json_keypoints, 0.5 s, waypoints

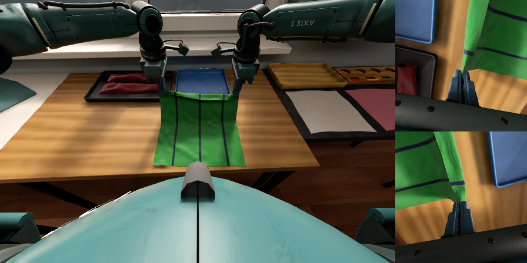R 541 -136 110, 5 0 -100, 100 0 5, 2. L 541 123 116, 4 0 -100, -100 -1 -4, 2. Base. Head 0 52. Camera 105 0 433, 62 0 -78, 0 -100 0
{"right": {"points": [535.5, -135.7, 229.6, 530.5, -136.2, 109.2, 552.2, -136.2, 110.2]}, "left": {"points": [535.9, 123.3, 235.5, 529.8, 123.0, 115.1, 552.1, 123.2, 116.0]}, "base": [0.0, 0.0, 0.000], "head": [0.001, 0.901]}

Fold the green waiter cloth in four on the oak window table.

{"right": {"points": [500.5, -136.5, 240.1, 499.0, -137.1, 119.7, 518.9, -137.1, 121.1]}, "left": {"points": [499.9, 124.4, 243.8, 497.2, 124.1, 123.4, 518.1, 124.2, 124.7]}}
